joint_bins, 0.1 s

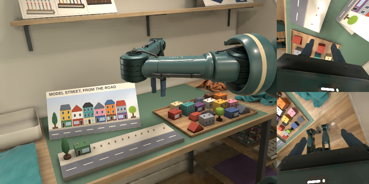R joints 136 66 -107 118 122 -98 60, 347 -262 1098, 1 12 -99, -12 -99 -12, 110. L joints 102 79 -97 110 93 -94 -35, 393 395 950, 0 1 -100, 91 41 0, 55. Torso joints 349. Base. Camera -556 619 1290, 94 -13 -32, -16 -98 -7

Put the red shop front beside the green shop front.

128 128 128 128 128 128 128 255 124 115 129 124 129 132 138 127 128 128 128 128
